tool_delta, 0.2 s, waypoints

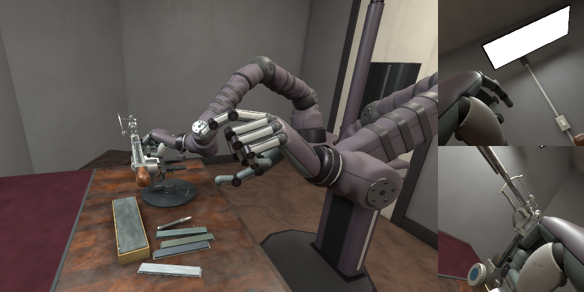R -264 326 798, -73 66 18, -64 -75 15, 0, tips 22 46 89, 16 40 140, 6 35 80, -9 32 71, -22 31 63. L 1 139 340, -95 33 -2, 32 94 11, 45, tips 15 1 140, 15 -84 140, 7 -35 80, -9 -32 70, -22 -32 63. Camera 500, 1 33 94, 100 -4 0

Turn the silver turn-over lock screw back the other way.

R496499500500534469500t500500500i500502501m500500500r500500500l500500500 L500500500500500500499t499500499i500499500m500500499r500499499l500500500
